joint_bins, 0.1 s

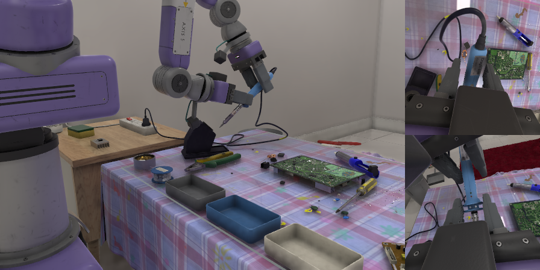R joints -22 78 -12 113 20 -79 -6, 546 -38 175, 96 1 -29, 1 -100 0, 35. L joints -18 67 -7 75 -10 19 18, 618 -39 195, 36 -25 -90, -11 -97 22, 41. Torso joints 7. Camera -79 -738 317, 56 79 -25, 81 -58 -4

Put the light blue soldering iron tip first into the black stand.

128 128 128 128 128 128 128 65 128 128 128 128 128 128 128 1 128
